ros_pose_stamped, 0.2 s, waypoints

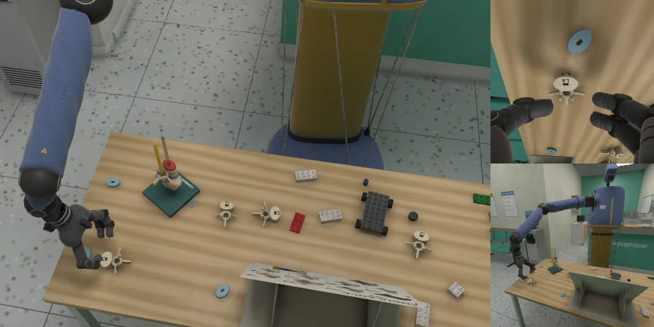R 773 -701 80, 0 35 -94, -100 6 2, 51, tips 0 -37 160, 15 37 163, -15 37 163. Base. Camera 1377 -249 1415, -56 -5 -83, -6 100 -1
pose: {position: {x: 0.7730, y: -0.7013, z: 0.0800}, orientation: {x: -0.675, y: 0.717, z: 0.129, w: 0.120}}
gripper: {position: 0.0514}
thumb: {thumb_x: 0.0000, thumb_y: -0.0373, thumb_z: 0.1604}
index: {index_x: 0.0152, index_y: 0.0366, index_z: 0.1631}
middle: {middle_x: -0.0152, middle_y: 0.0367, middle_z: 0.1628}
base: {forward: 0.0000, left: 0.0000, turn_left: 0.000}

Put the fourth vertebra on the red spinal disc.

pose: {position: {x: 0.7889, y: -0.7044, z: 0.0617}, orientation: {x: -0.691, y: 0.701, z: 0.123, w: 0.124}}
gripper: {position: 0.0512}
thumb: {thumb_x: 0.0000, thumb_y: -0.0374, thumb_z: 0.1605}
index: {index_x: 0.0152, index_y: 0.0366, index_z: 0.1632}
middle: {middle_x: -0.0152, middle_y: 0.0366, middle_z: 0.1629}
